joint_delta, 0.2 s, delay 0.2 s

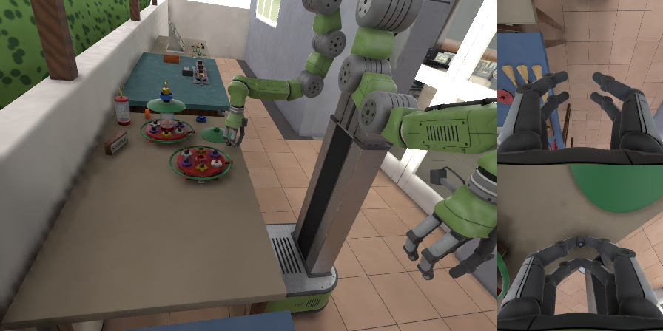R joints -8 -28 29 91 143 112 -79, 344 -162 32, 0 -1 -100, -64 -77 1, 11, tips 18 -12 146, 18 15 146, -18 6 144, -18 -6 144. L joints 83 1 62 53 70 -160 -15, 133 655 269, 0 0 -100, -100 3 0, 36, tips 18 26 146, 18 -26 146, -18 -26 146, -18 26 146. Torso joints 839. Base. Camera 544 878 611, -22 -81 -54, -97 18 13

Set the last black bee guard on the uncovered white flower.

R441491581520416647459489t500512495i500483493m500491495r500509495 L500500499500500500500501t500500500i500500500m500500500r500500500 B500500500
